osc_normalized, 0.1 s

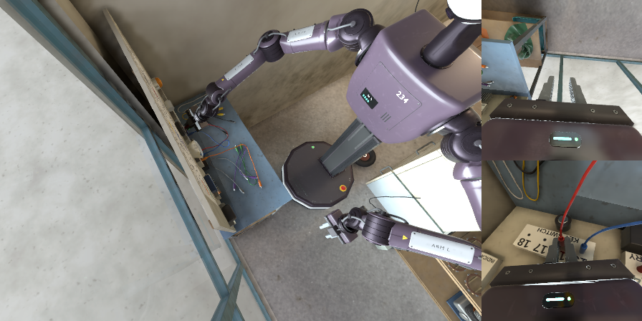R 681 -469 109, 56 -32 -76, -1 92 -39, 11. L 405 270 166, 30 0 -95, 0 100 0, 30. Base. Camera 677 137 1125, -12 -29 -95, -87 50 -4

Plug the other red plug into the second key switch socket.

[0.015, -0.001, -0.001, 0.000, 0.000, 0.000, 1.00, 0.000, 0.000, 0.000, 0.000, 0.000, 0.000, 0.46, 0.000, 0.000, 0.000]
